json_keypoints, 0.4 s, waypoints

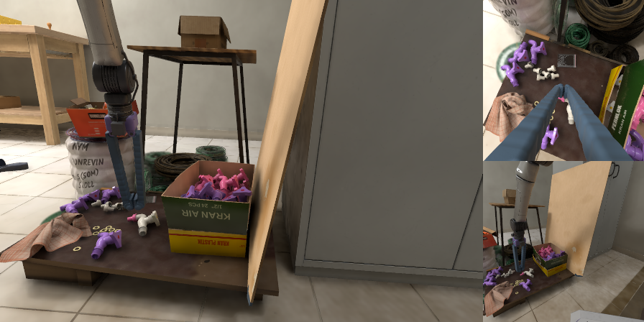R 765 -509 158, 17 -11 -98, -56 -83 0, 0. Camera -67 -225 560, 71 -65 -29, -67 -74 4
{"arm": {"points": [744.7, -494.9, 275.8, 770.2, -500.3, 158.2, 759.0, -516.9, 158.3]}}

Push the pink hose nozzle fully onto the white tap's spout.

{"arm": {"points": [733.6, -492.4, 284.0, 757.9, -497.6, 166.2, 747.1, -514.4, 166.4]}}
